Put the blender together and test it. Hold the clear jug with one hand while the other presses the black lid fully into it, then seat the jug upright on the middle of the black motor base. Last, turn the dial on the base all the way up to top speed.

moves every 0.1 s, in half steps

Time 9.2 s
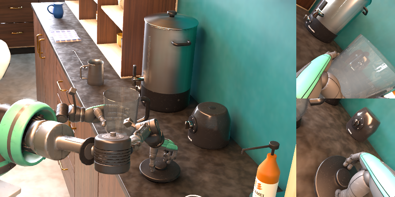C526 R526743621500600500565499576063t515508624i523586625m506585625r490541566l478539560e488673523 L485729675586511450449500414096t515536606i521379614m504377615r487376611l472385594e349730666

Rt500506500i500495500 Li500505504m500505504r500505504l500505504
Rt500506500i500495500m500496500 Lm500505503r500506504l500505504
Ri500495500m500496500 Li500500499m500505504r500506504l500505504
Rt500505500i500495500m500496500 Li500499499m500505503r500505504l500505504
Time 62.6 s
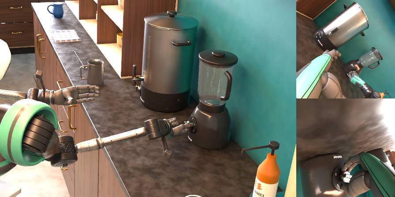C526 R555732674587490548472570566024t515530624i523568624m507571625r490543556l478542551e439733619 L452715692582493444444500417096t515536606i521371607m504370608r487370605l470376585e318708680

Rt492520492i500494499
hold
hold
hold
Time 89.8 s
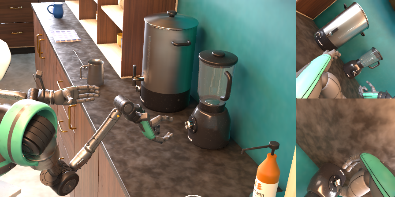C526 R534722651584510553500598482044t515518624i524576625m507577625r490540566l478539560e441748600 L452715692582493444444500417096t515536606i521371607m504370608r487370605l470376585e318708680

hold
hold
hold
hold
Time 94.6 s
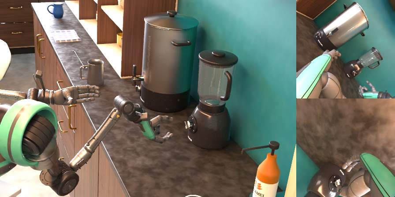C526 R534722651584510553500598482044t515518624i524576625m507577625r490540566l478539560e441748600 L452715692582493444444500417096t515536606i521371607m504370608r487370605l470376585e318708680

hold
hold
hold
hold
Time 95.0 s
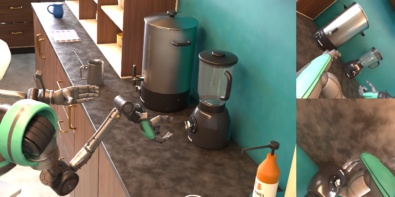C526 R534722651584510553500598482044t515518624i524576625m507577625r490540566l478539560e441748600 L452715692582493444444500417096t515536606i521371607m504370608r487370605l470376585e318708680

done
